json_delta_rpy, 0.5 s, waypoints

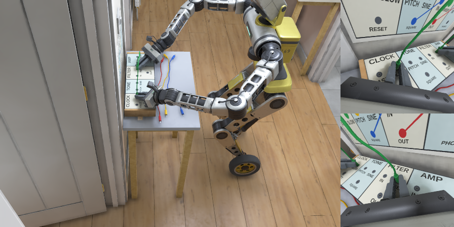R 647 12 62, 72 50 -48, 57 -82 1, 10. L 648 222 64, 72 -50 -48, -57 -82 -1, 10. Base. Camera 636 1367 1293, -8 -64 -76, -100 6 6

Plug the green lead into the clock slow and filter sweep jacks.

{"right": {"position": {"x": -1.9, "y": -0.7, "z": -8.2}, "rotation": {"roll": -0.6, "pitch": 1.6, "yaw": 0.0}, "grip": 0.00}, "left": {"position": {"x": -1.2, "y": 0.6, "z": -7.7}, "rotation": {"roll": 0.7, "pitch": 1.5, "yaw": -0.4}, "grip": 0.00}, "base": {"forward": -0.3, "left": 0.1, "turn_left": 0.0}}
